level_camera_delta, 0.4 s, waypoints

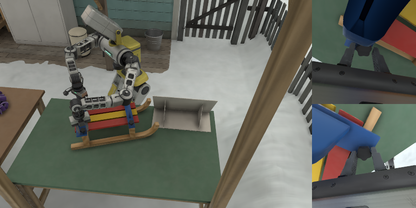R -481 1152 1195, 0 100 0, -80 0 60, 33. L -423 1154 959, 0 100 -1, 89 0 46, 41. Base. Camera 1318, 1 69 72, 100 -2 0

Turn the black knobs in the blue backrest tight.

R500500500500500500495 L500500500500443500500 B500500500
